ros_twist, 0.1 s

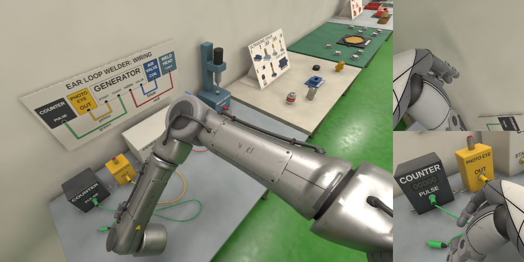R 626 50 53, 43 61 -66, 81 -59 -2, 10, tips 17 32 122, 18 69 123, 7 47 80, -11 44 71. L 535 385 475, 62 -77 -14, -66 -61 44, 104, tips 9 10 133, 25 -112 135, 6 -113 135, -11 -113 131. Base. Camera 243 -50 704, 54 -45 -71, -70 -72 -7

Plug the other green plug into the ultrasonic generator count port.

right_twist: {linear: {x: 0.020, y: 0.022, z: -0.007}, angular: {x: -0.06, y: 0.08, z: 0.01}}
right_gripper: {position: 0.010}
right_thumb: {thumb_x: 0.000, thumb_y: 0.000, thumb_z: 0.000}
right_index: {index_x: 0.000, index_y: 0.000, index_z: 0.000}
right_middle: {middle_x: 0.000, middle_y: 0.000, middle_z: 0.000}
right_ring: {ring_x: 0.000, ring_y: 0.000, ring_z: 0.000}
left_twist: {linear: {x: 0.000, y: 0.000, z: 0.000}, angular: {x: 0.00, y: 0.00, z: 0.00}}
left_gripper: {position: 0.104}
left_thumb: {thumb_x: 0.000, thumb_y: 0.000, thumb_z: 0.000}
left_index: {index_x: 0.000, index_y: 0.000, index_z: 0.000}
left_middle: {middle_x: 0.000, middle_y: 0.000, middle_z: 0.000}
left_ring: {ring_x: 0.000, ring_y: 0.000, ring_z: 0.000}
cmd_vel: {linear: {x: 0.000, y: 0.000}, angular: {z: 0.00}}
